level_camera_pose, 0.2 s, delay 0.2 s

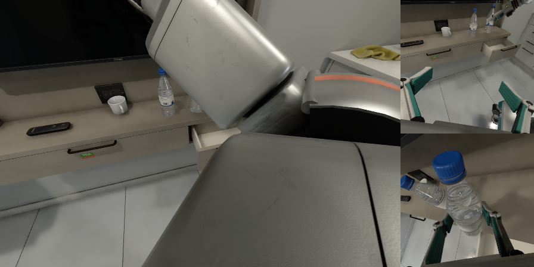R -6 349 643, -63 68 38, 73 35 58, 62. L -317 269 11, 17 47 86, 96 13 -25, 144. Camera 1243, 0 69 72, 100 0 0
R499587411437568538573535558062 L421567253517547586596513475144

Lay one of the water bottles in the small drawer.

R506582401441574534581551530052
